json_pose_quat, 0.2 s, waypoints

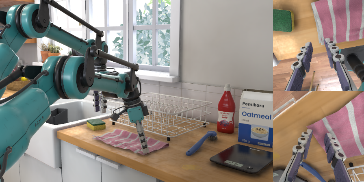R 618 345 944, 24 -11 -97, 40 92 0, 30. L 540 615 1044, 0 0 -100, 34 -94 0, 30. Camera 88 -651 1350, 44 88 -17, 90 -45 0
{"right": {"position": [0.618, 0.345, 0.944], "rotation": [0.127, 0.203, 0.970, -0.028], "gripper": 0.030}, "left": {"position": [0.540, 0.615, 1.044], "rotation": [0.000, 0.985, 0.172, 0.001], "gripper": 0.030}}

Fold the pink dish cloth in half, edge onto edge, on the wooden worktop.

{"right": {"position": [0.621, 0.322, 0.983], "rotation": [0.112, 0.230, 0.967, -0.022]}, "left": {"position": [0.540, 0.615, 1.045]}}
